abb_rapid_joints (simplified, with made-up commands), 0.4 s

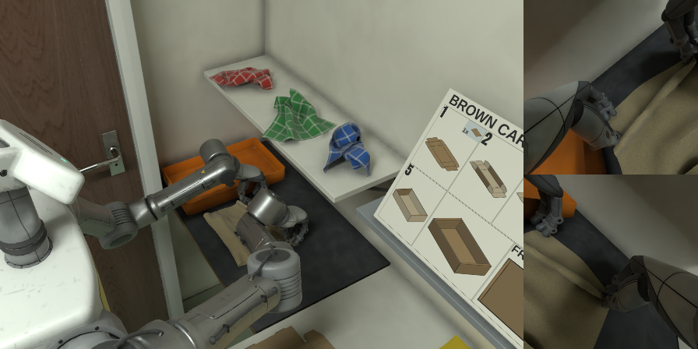R joints 77 -4 -98 55 44 -54 88, 687 226 17, 0 0 -100, 98 20 0, 0, tips 17 41 136, 25 54 136, 6 53 136, -11 51 132. L joints 20 28 -1 90 27 -71 4, 676 427 16, 0 0 -100, -100 6 0, 29, tips 15 -27 134, 25 -73 135, 7 -72 135, -12 -73 131. Torso joints 737. Base. Camera 96 -624 1108, 39 67 -64, 86 -51 -1
T_ROB_R: MoveAbsJ [77.1,-3.9,-98.4,54.7,43.5,-53.8,87.9], v10, fine, tool0;
T_ROB_R: g_MoveTo 0.0;
T_ROB_R: Set_thumb [16.8,40.9,135.7];
T_ROB_R: Set_index [25.5,53.9,135.6];
T_ROB_R: Set_middle [6.3,53.1,136.3];
T_ROB_R: Set_ring [-11.2,51.0,131.6];
T_ROB_L: MoveAbsJ [20.1,28.1,-1.2,90.1,26.8,-71.5,4.1], v10, fine, tool0;
T_ROB_L: g_MoveTo 29.2;
T_ROB_L: Set_thumb [14.7,-27.3,134.2];
T_ROB_L: Set_index [24.6,-73.1,135.4];
T_ROB_L: Set_middle [6.8,-72.3,135.2];
T_ROB_L: Set_ring [-11.5,-72.6,131.2];
Set_torso [736.5];
Set_base [0.0,0.0,0.0];

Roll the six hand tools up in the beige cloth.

T_ROB_R: MoveAbsJ [76.9,-4.1,-98.5,54.4,43.5,-53.6,87.8], v10, fine, tool0;
T_ROB_R: Set_thumb [18.9,56.7,130.5];
T_ROB_R: Set_index [22.9,45.0,132.2];
T_ROB_R: Set_middle [5.8,48.5,133.8];
T_ROB_R: Set_ring [-11.2,51.8,130.8];
T_ROB_L: MoveAbsJ [21.0,28.0,-1.5,88.6,26.8,-71.0,3.9], v20, fine, tool0;
T_ROB_L: g_MoveTo 15.8;
T_ROB_L: Set_thumb [16.0,-34.3,134.3];
T_ROB_L: Set_index [24.7,-65.5,135.5];
T_ROB_L: Set_middle [6.8,-64.6,135.3];
T_ROB_L: Set_ring [-11.5,-64.8,131.2];
Set_base [0.0,-0.2,0.0];
